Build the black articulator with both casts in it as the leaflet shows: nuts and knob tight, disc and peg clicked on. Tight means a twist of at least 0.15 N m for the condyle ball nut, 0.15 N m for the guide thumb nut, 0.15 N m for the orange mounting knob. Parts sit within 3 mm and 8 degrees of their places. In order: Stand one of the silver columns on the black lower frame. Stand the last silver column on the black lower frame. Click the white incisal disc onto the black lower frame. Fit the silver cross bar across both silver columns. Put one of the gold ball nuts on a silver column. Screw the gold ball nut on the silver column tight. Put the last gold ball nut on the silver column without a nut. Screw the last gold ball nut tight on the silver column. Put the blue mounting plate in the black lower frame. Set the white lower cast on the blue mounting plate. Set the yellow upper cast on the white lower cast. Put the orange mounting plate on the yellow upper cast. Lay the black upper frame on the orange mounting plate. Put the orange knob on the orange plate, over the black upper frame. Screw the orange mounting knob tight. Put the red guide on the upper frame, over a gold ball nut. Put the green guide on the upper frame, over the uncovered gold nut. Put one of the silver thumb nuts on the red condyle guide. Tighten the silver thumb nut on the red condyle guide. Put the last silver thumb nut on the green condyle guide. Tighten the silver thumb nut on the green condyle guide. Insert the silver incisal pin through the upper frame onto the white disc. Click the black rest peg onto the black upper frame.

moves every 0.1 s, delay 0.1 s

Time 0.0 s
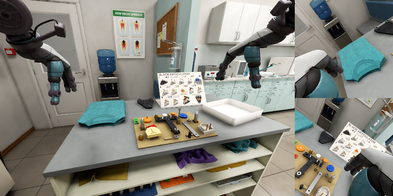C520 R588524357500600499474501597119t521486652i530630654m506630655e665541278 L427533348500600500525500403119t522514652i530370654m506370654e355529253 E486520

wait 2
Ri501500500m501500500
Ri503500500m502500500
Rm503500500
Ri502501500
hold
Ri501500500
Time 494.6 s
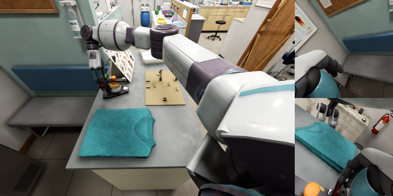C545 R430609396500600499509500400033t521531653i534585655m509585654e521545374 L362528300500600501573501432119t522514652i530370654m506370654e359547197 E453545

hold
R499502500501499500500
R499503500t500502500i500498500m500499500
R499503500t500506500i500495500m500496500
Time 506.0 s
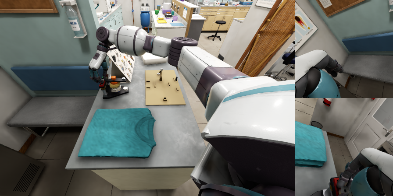C545 R431610396499600496437496422012t520541652i534571654m508577654e546557377 L362528300500600501573500432119t522514652i530370654m506370654e359546197 E453545

R501499499501546502500m499485494
R501499499501541502500
R500500498500538502500t506526491
R500499499500536502500
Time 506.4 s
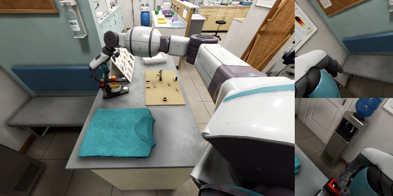C545 R431610396497600499403497475012t519542652i534571654m508577654e565554376 L362528300500600501573501432119t522514652i530370654m506370654e359546197 E453545

R500499499501534502500
R501499499501533501500e510500498
R500499499501534501500e504513498
R499500499501535501500
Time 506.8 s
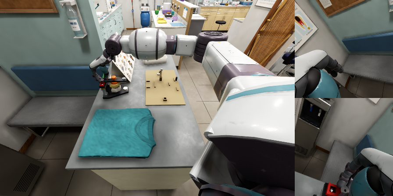C545 R431610396496600501403496522012t520542652i534571655m508576654e572552375 L362528300500600501573500432119t522514652i530370654m506370654e359546197 E453545

R499501499501534500500
R499499500501532500500
R499500500501530500500
R500500500501530500500
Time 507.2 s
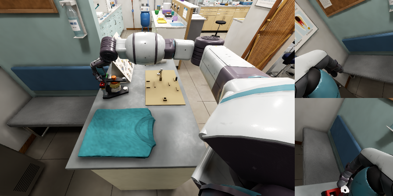C545 R431610395496600502423496564012t520542652i534572655m508576654e570556375 L362528300500600501573501432119t522514652i530370654m506370654e359546197 E453545

R500500499501530500500t509525490i497486494
R500500500501530500500
R499501500501529499500t514525491i497487495m500484493e470503502
R500501500500527499500t517528491i497487496m500483493
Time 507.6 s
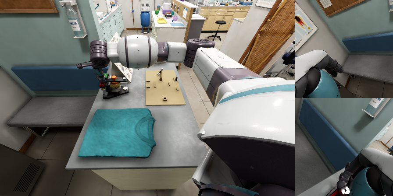C545 R430610395497600504455495589011t512542651i534569654m508577655e561559376 L362528300500600501573501432119t522514652i530370654m506370654e359546197 E453545

R500501499500524500500t520528491e473499501
R501501499500519500500t523529490m499482492e479496501
R501501499500513499500t526530490i497489496m498480492
Rt528530490i497489496
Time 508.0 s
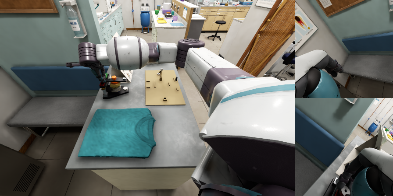C545 R430610396499600506484494599008t506544651i534566653m509577655e551558377 L362528300500600501573500432119t522514652i530370654m506370654e359546196 E453545

R501501499499504500500t530530490
Rt530531489i497488495m499479491
hold
hold
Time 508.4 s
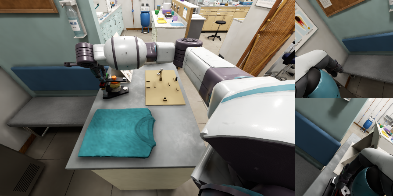C545 R430610396499600506489494599006t506544651i534565653m508576655e549558377 L362528300500600501573500432119t522514652i530370654m506370654e359546196 E453545

Ri495487495
Rt521526492i496489495m500483492
Rt510510499i498496499m500493498
R502501499498502500500t501500500i501500500m499500500
R502501499497501500500t501499500i501501500m499501500
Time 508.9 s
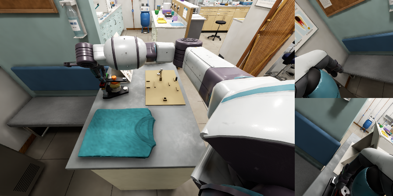C545 R430610396500600506490494599006t506544651i535565653m508576656e549558377 L362528300500600501573500432119t522514652i530370654m506370654e359546196 E453545

R503500499496501500500t501499500i500501499
R504500500496501500500t501498500i500501499m500500499
R504499500496500499500t500497500i500503500m500501499
R503500500497494499500t504494501i500508500m501504499
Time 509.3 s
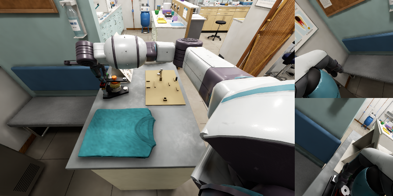C545 R431610395500600502491498600011t506542651i536567653m507579656e550558377 L362528300500600501573500432119t522514652i530370654m506370654e359546197 E453545

R503500500498487500500t509492501i498513500m501507498
R503500501499478500500t511491502i498516500m502510498
R503500501500471500500t509494501i498516500m501505499e530495499
R502500500500462500500t506497501i498509501m500500501
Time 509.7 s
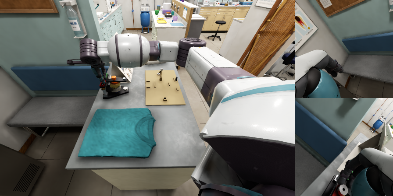C545 R431610395501600499475501597030t515534652i535581654m509587654e554558377 L362528300500600501573500432119t522514652i530370654m506370654e359546197 E453545

R501500500499455501500i499500501m500496501
R501500501499453501500i500496501e533493497
R501499501499455502500t501500500i500495500m500498500e525488498
R500499501499458502500
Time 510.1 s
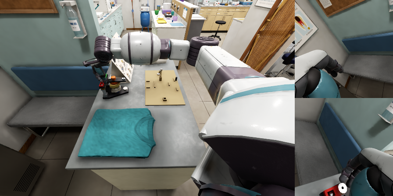C545 R432610396502600500427502568035t520531653i533587655m509586655e566556376 L362528300500600501573501432119t522514652i530370654m506370654e359547196 E453545

R500499501499461502500i500499500
R500499501499462501500
R500499501499463501500
R499500501499463501500
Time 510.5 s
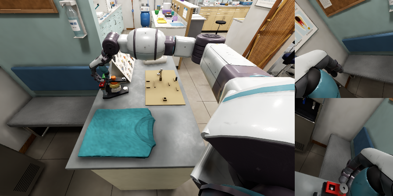C545 R432610396501600500402501520034t521531653i534585655m509585655e570554376 L362528300500600501573501432119t522514652i530370654m506370654e359546196 E453545

R499500501499464501500e482506502
R499499501499468501500
R499499501499474501500
R499500500499485500500
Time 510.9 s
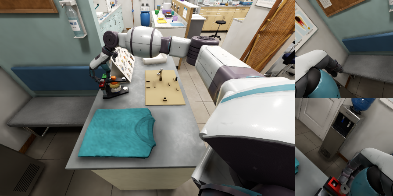C546 R432609396500600500404500472034t521531653i533585655m509585655e564556376 L362528300500600501573501432119t522514652i530370654m506370654e359546196 E453545

R499500500499494500500
hold
hold
hold
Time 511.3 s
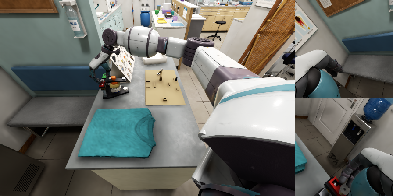C545 R432609396500600499409500459034t521531653i533585655m509585655e561557376 L362528300500600501573501432119t522514652i530370654m506370654e359546197 E453545

R499501500500500501500
R498502500500500502500
R498502500500500503500
R498501500499500503500
hold
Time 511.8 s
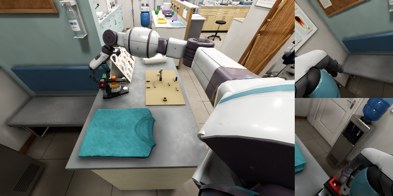C545 R431610396498600499409498459034t521531653i533585655m509585655e561558376 L362528300500600501573500432119t522514652i530370654m506370654e359546196 E453545

R499501500500500501500
hold
Rt500503500i500496500m500496500
Rt500506500i500493500m500493500
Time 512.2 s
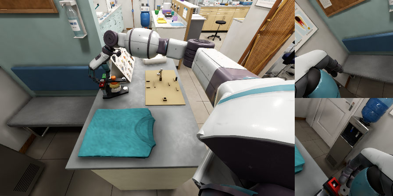C545 R430610396496600499409496459034t521531653i533585655m509585655e562559376 L362528300500600501573501432119t522514652i530370654m506370654e359546197 E453545

Rt500509500i500490500m500490500
Rt500510500i500495500m500494500
Rt500503500i500494500m500494500
Rt501503499i500496499m500497499
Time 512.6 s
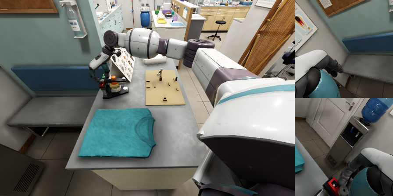C545 R430610396496600499409496459018t521539653i534577655m509577655e562559376 L362528300500600501573501432119t522514652i530370654m506370654e359546197 E453545

Rt502513495i499491497m500492496
Rt503525491i498488495m499488494
R501500500500502500500t503527490i497487495m499487494
R500499499500506500500t504527490i497487495m499486494
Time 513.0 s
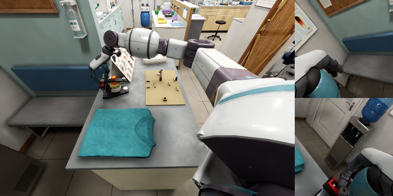C545 R430610396496600498409496459013t521540652i534574654m509575654e562559376 L362528300500600501573500432119t522514652i530370654m506370654e359546196 E453545

R500499499500510501500
R500499499500513501500e513495499
R501499500500513500500
R500499500500512500500
